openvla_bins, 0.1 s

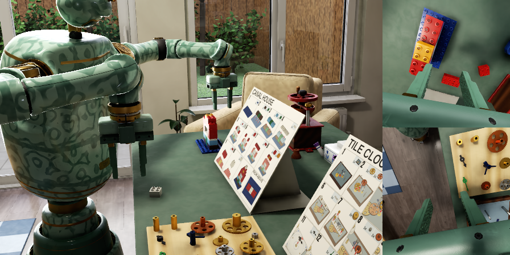R -135 95 961, 3 96 28, 98 -7 16, 48. L 120 -85 1714, 3 96 28, 96 -11 27, 48. Base. Camera 560, -4 -96 -27

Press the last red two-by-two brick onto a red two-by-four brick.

128 128 128 128 128 128 112 144 131 129 128 117 125 112 128 128 128
